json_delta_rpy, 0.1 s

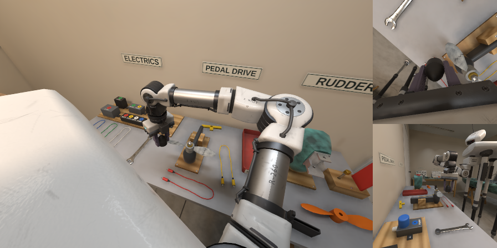R 461 402 172, 1 -1 -100, 99 -13 1, 38. Base. Camera 233 57 602, 57 51 -64, 67 -74 0

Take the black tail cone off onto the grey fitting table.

{"arm": {"position": {"x": -11.3, "y": 10.5, "z": -15.4}, "rotation": {"roll": 0.1, "pitch": 0.2, "yaw": -2.9}, "grip": 0.00}}
